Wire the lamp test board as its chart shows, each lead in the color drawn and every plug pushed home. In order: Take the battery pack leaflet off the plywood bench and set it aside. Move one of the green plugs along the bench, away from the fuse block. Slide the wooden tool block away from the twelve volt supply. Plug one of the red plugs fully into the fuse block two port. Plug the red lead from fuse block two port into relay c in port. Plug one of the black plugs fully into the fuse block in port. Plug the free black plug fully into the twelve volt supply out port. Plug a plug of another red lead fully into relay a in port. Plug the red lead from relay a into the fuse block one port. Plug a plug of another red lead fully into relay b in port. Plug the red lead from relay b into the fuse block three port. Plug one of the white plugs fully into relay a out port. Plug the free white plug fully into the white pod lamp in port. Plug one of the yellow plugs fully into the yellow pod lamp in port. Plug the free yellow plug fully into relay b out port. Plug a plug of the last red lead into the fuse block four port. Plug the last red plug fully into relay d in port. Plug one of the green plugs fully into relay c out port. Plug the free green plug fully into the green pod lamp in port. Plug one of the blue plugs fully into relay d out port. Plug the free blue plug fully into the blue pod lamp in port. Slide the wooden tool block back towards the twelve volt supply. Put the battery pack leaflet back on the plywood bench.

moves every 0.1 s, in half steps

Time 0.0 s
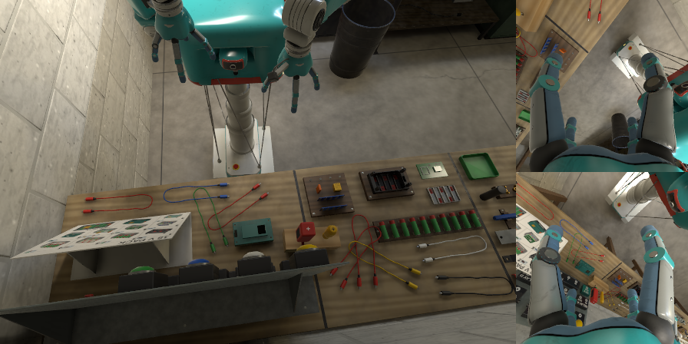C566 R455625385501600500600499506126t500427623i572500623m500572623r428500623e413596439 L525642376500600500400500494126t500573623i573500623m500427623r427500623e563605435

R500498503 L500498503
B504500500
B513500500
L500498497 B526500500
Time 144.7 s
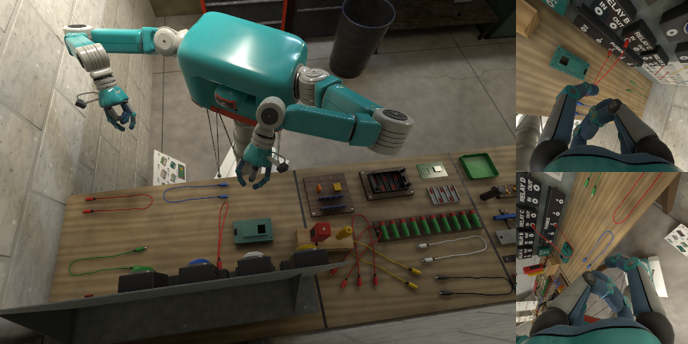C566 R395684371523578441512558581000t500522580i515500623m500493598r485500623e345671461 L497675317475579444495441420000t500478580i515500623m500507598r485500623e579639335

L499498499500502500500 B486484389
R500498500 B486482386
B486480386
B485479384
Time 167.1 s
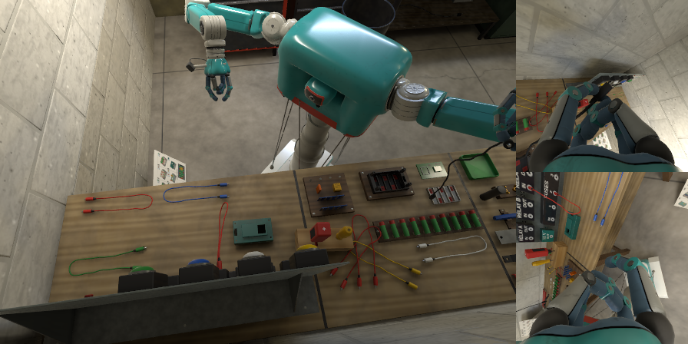C566 R470684401504577437534558574000t500522580i515500623m500493598r485500623e444672498 L608599309440538429477407471000t500478580i515500625m500508597r494500620e676641335

L402494552506480497500e386442445
L402498546506482497500e404434479
L403500542504482496500e417432500
L400502537504482496500e421430512
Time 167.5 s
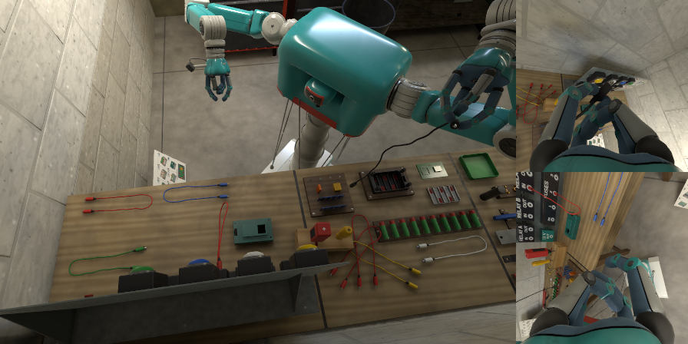C566 R470684402504577437534558574000t500522580i515500623m500493598r485500623e444672498 L588599319452542423479409464000t500478580i515500625m500507598r494500620e654627328

L396504535504482499500e421430524
L396504532504482499500e421432532
L399504530504482499500e420434542
L401504524504482499500e423438550
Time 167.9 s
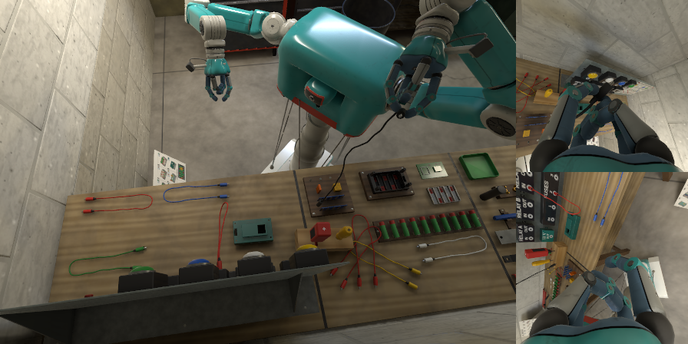C566 R470684402504577437534558574000t500522580i515500623m500493598r485500623e444672498 L565600325464545418483411459000t500478580i515500625m500508598r494500620e637612334

L407504518504484499500e430446555
L417504514504486499500e436454555
L429504512503486500500e437470545
L439504511500488500500e435484532
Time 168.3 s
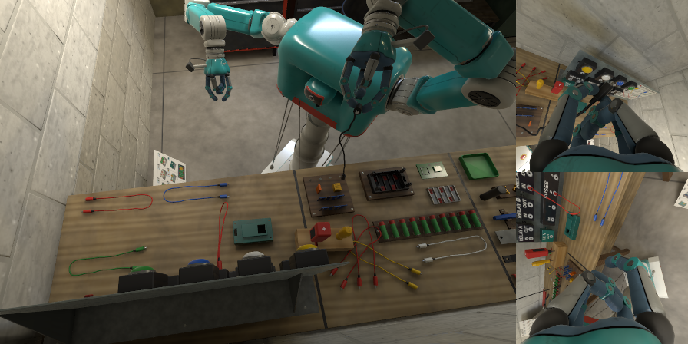C566 R470684402504577437534558574000t500522580i515500623m500492598r485500623e444672498 L547601328475548416487412454000t500478580i515500625m500508597r494500620e622602346

L445502508501490499500e439492525
L449502506501492499500e448492527
L455502506501494499500e457490533
L465500507500494500500e465494527
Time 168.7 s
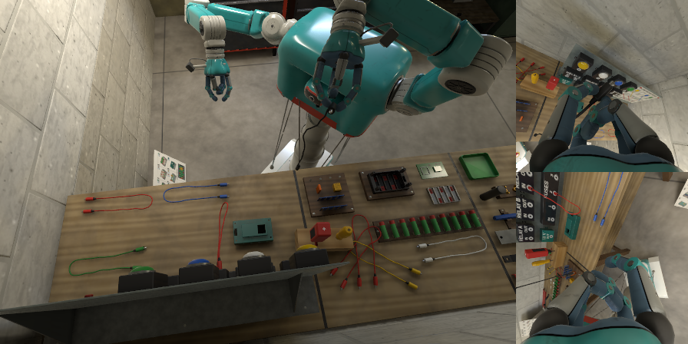C566 R470684402505577437534558574000t500522580i515500623m500493598r485500623e444672498 L536603330481549415489413453000t500478580i515500625m500507598r494500620e610600352

L475498506501496501500
L484498502501498501500
L492498500500498500500
hold
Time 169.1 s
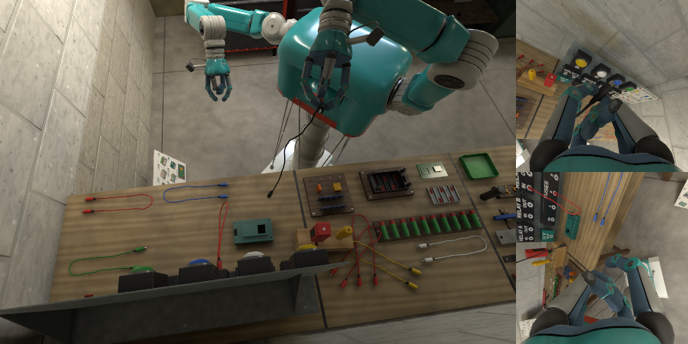C566 R470684401505577437534558574000t500522580i515500623m500493598r485500623e444672498 L532603330483549414491413452000t500478580i515500625m500508597r494500620e606600355

L500498503
hold
hold
hold
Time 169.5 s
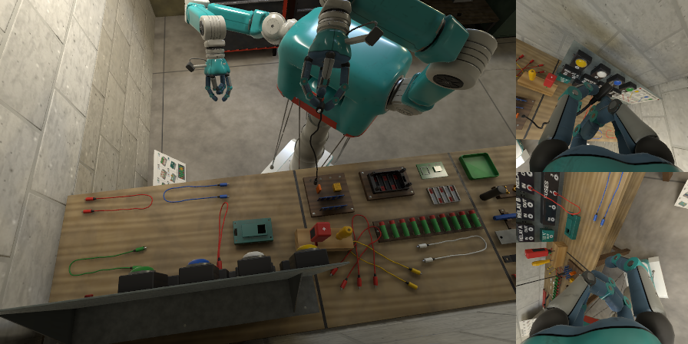C566 R470684402505577437534558574000t500522580i515500623m500493598r485500623e444672498 L532603330484549414491413452000t500478580i515500625m500507598r494500620e605600355

hold
hold
hold
hold
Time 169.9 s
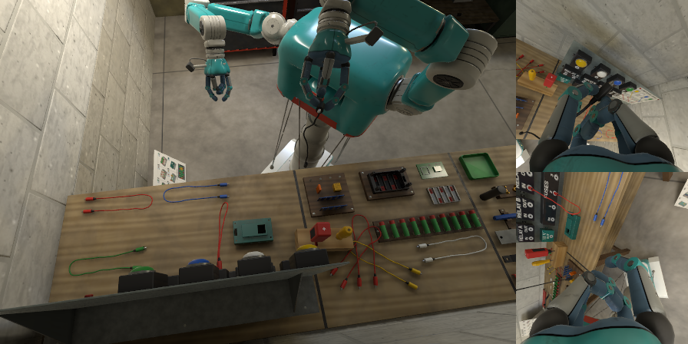C566 R470684402505577437534558574000t500522580i515500623m500493598r485500623e444672498 L532603330483549414491413452000t500478580i515500625m500508598r494500620e605600355

hold
hold
hold
hold
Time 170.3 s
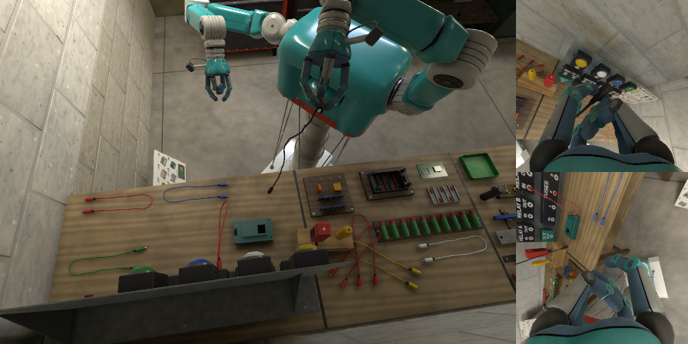C566 R470684402505577437534558574000t500522580i515500623m500492598r485500623e444672498 L532603330483549414491413452000t500478580i515500625m500508597r494500620e605600355

hold
hold
hold
hold
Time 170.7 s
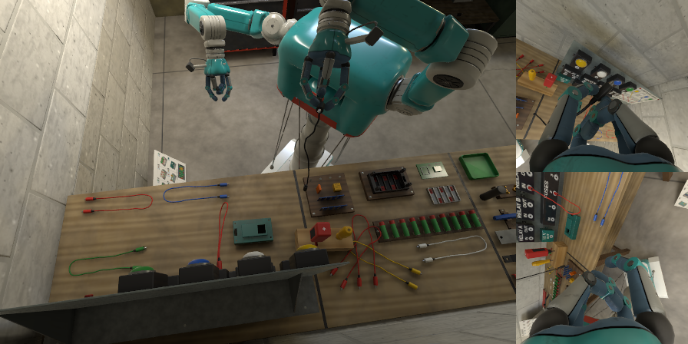C566 R470684402505577437534558574000t500522580i515500623m500493598r485500623e444672498 L532603330483549414491413452000t500478580i515500625m500507598r494500620e605600355

hold
hold
hold
hold
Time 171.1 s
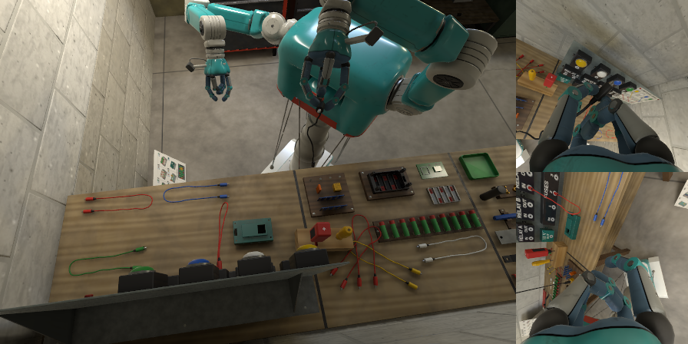C566 R470684402505577437534558574000t500522580i515500623m500493598r485500623e444672498 L532603330483549414491413452000t500478580i515500625m500508597r494500620e605600355

hold
hold
hold
hold
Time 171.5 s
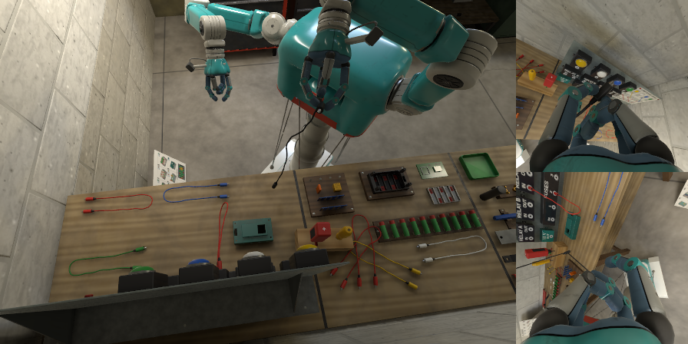C566 R470684402505577437534558574000t500522580i515500623m500493598r485500623e444672498 L532603330483549414491413452000t500478580i515500625m500507598r494500620e605600355

hold
hold
hold
hold
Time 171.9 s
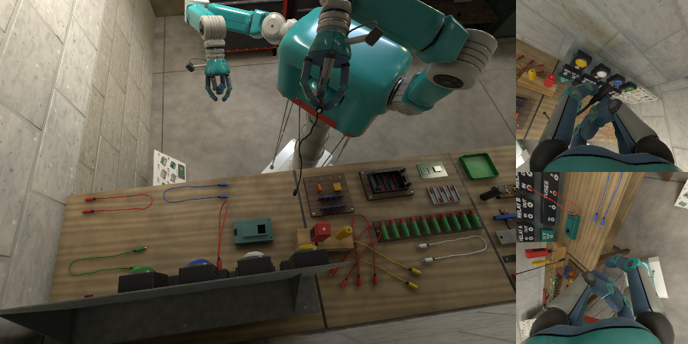C566 R470684402505577437534558574000t500522580i515500623m500493598r485500623e444672498 L532603330483549414491413452000t500478580i515500625m500508598r494500620e605600355

hold
hold
hold
hold
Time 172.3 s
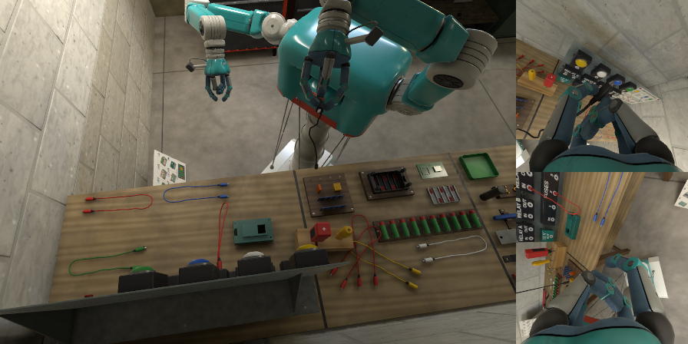C566 R470684402505577437534558574000t500522580i515500623m500492598r485500623e444672498 L532603330483549414491413452000t500478580i515500625m500508597r494500620e605600355

hold
hold
hold
hold
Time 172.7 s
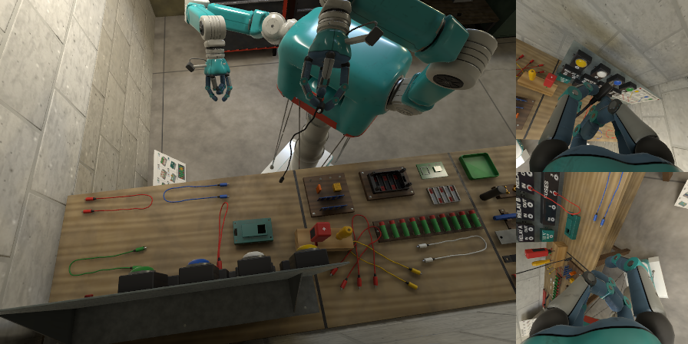C566 R470684402505577437534558574000t500522580i515500623m500493598r485500623e444672498 L532603330483549414491413452000t500478580i515500625m500507598r494500620e605600355

hold
hold
hold
hold
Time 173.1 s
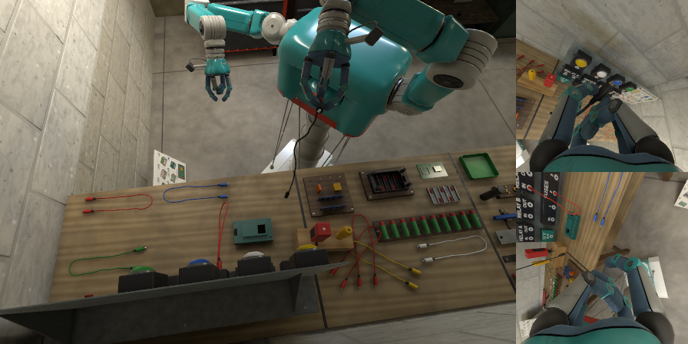C566 R470684402505577437534558574000t500522580i515500623m500493598r485500623e444672498 L532603330483549414491413452000t500478580i515500625m500508597r494500620e605600355

hold
hold
hold
hold
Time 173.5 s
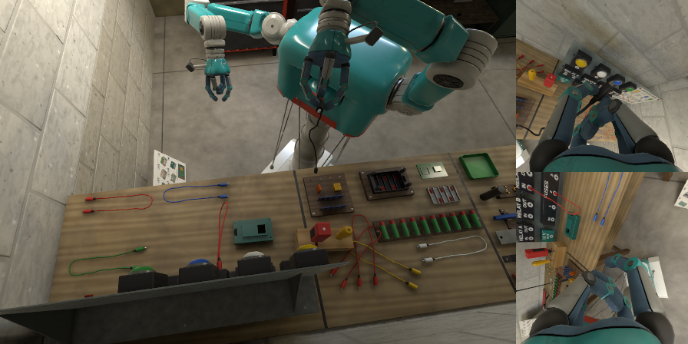C566 R470684402505577437534558574000t500522580i515500623m500493598r485500623e444672498 L532603330483549414491413452000t500478580i515500625m500507598r494500620e605600355

hold
hold
hold
hold
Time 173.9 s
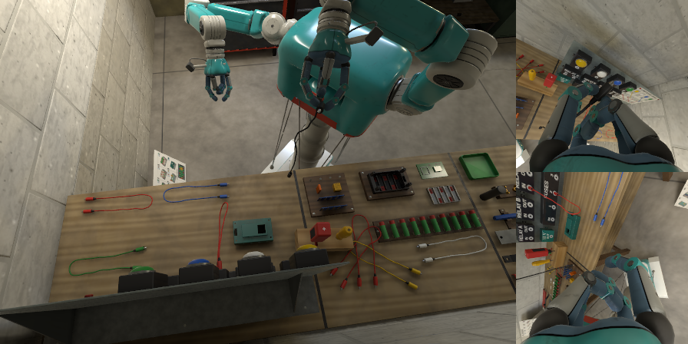C566 R470684402505577437534558574000t500522580i515500623m500493598r485500623e444672498 L532603330483549414491413452000t500478580i515500625m500508598r494500620e605600355

hold
hold
hold
hold
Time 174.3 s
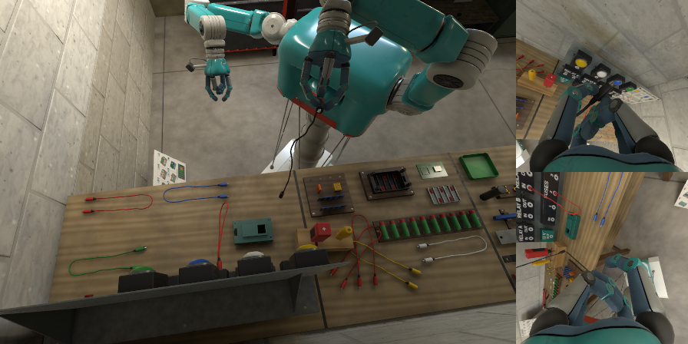C566 R470684402505577437534558574000t500522580i515500623m500492598r485500623e444672498 L532603330483549414491413452000t500478580i515500625m500508597r494500620e605600355

hold
hold
hold
hold
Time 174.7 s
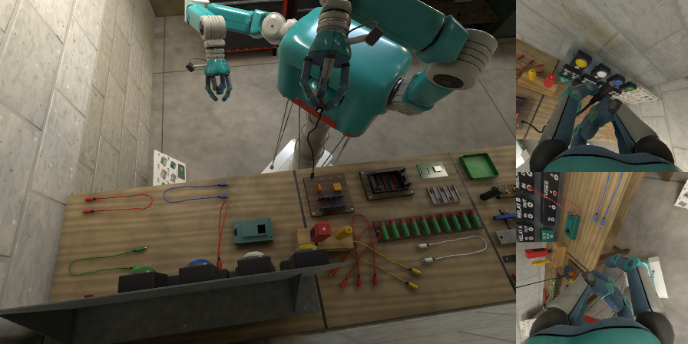C566 R470684402505577437534558574000t500522580i515500623m500493598r485500623e444672498 L532603330483549414491413452000t500478580i515500625m500507598r494500620e605600355

hold
hold
hold
hold
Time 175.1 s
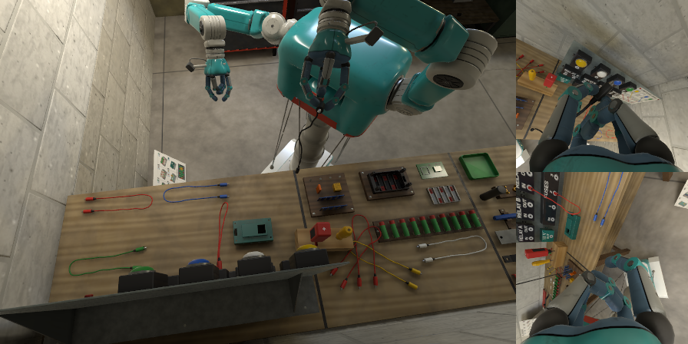C566 R470684402505577437534558574000t500522580i515500623m500493598r485500623e444672498 L532603330483549414491413452000t500478580i515500625m500508597r494500620e605600355

hold
hold
hold
hold
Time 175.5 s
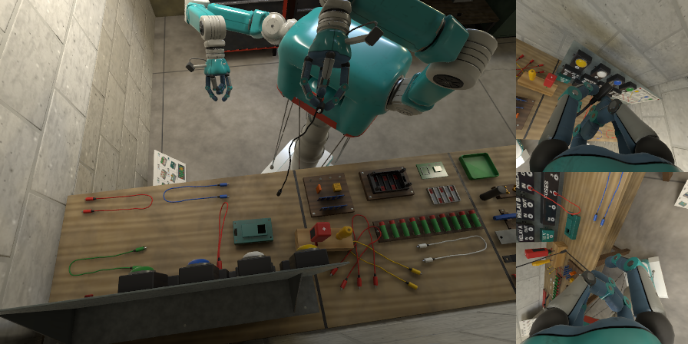C566 R470684402505577437534558574000t500522580i515500623m500493598r485500623e444672498 L532603330483549414491413452000t500478580i515500625m500507598r494500620e605600355

hold
hold
L499500501
L483512500501498499500
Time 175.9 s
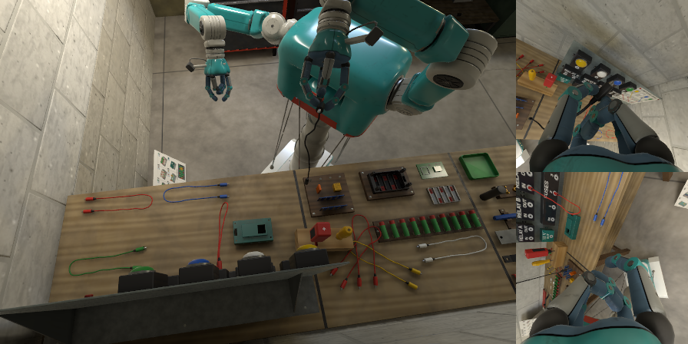C566 R470684402505577437534558574000t500522580i515500623m500493598r485500623e444672498 L532603330483549414491413452000t500478580i515500625m500508598r494500620e605600355

L467526499503496500500
L458538498506494500500
L456546496506494500500
L462552496504494499500
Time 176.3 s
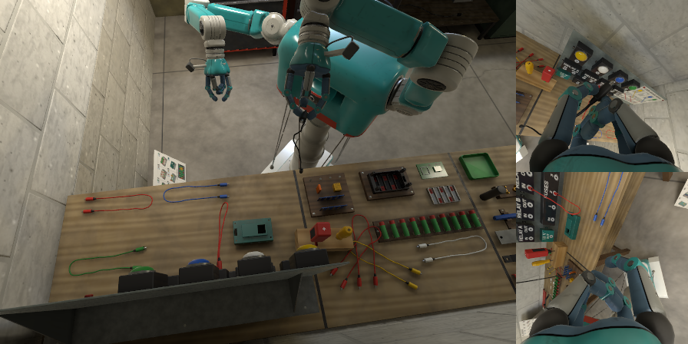C566 R470684402505577437534558574000t500522580i515500623m500492598r485500623e444672498 L523611330487552415492414449000t500478580i515500625m500508597r494500620e597603355

L472554498504494499500
L479554496506496500500e484508502
L486554495508496500500e490504502
L490550496508496500500e490508496
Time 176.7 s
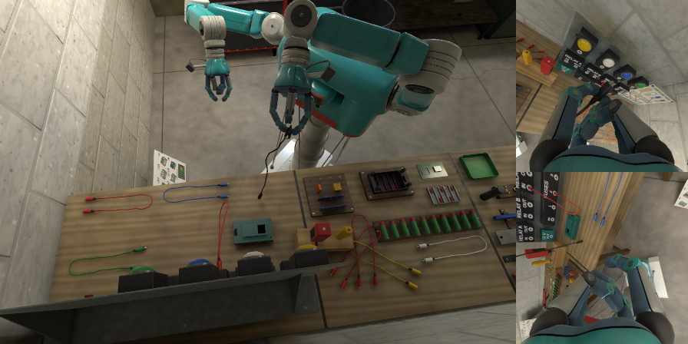C566 R470684402505577437534558574000t500522580i515500623m500493598r485500623e444672498 L518623328491555417494417445000t500478580i515500625m500507598r494500620e592606355

L491550494507496499500
L490556490508496500500
L489566486511496500500
L486576480511496500500
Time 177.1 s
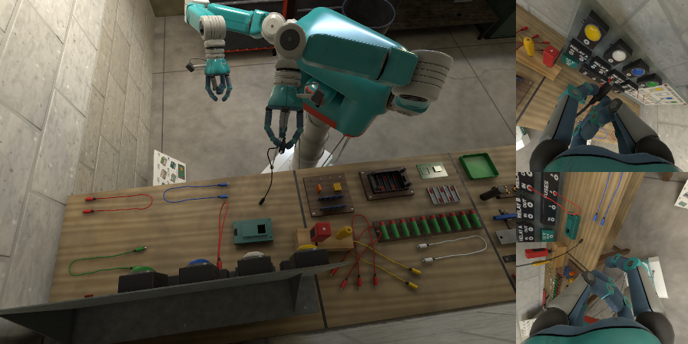C566 R470684402505577437534558574000t500522580i515500623m500493598r485500623e444672498 L516636326493561421495421439000t500478580i515500625m500508597r494500620e589610351

L484580476511494500500
L483582475511494500500
L483582475511494500500
L483582472511494500500
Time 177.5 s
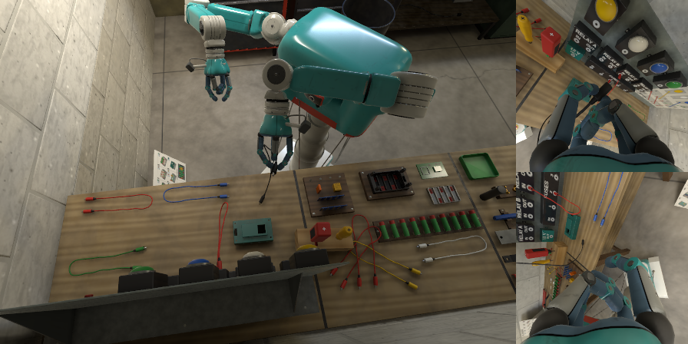C566 R470684402505577437534558574000t500522580i515500623m500493598r485500623e444672498 L512652321496567425497425434000t500478580i515500625m500507598r494500620e584617345

L483580472511494500500
L484576473510494498500
L484570476508494500500
L488552483507496501500
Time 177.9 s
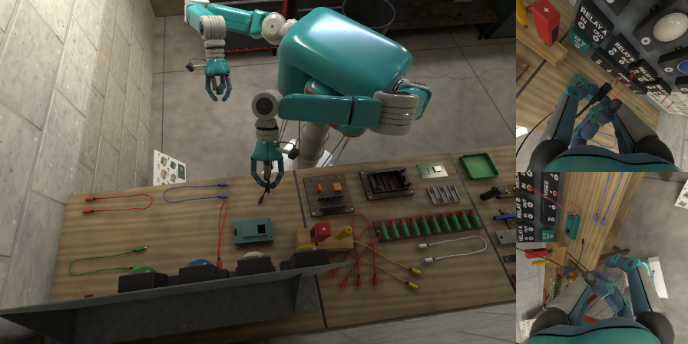C566 R470684401505577437534558574000t500522580i515500623m500493598r485500623e444672498 L508670315501572431500431428000t500478580i515500625m500508598r494500620e579627341

L496530490504498501500
L499514496
L499504499
L500500500501500499500
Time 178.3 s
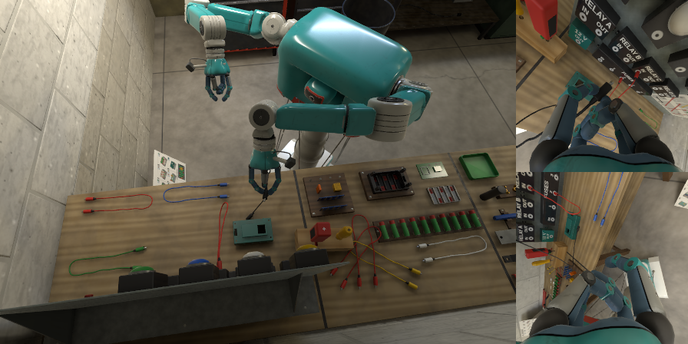C566 R470684402505577437534558574000t500522580i515500623m500492598r485500623e444672498 L507677313501574433502433426000t500478580i515500625m500508597r494500620e578630340

L501498501
L501496501500500500500
hold
hold
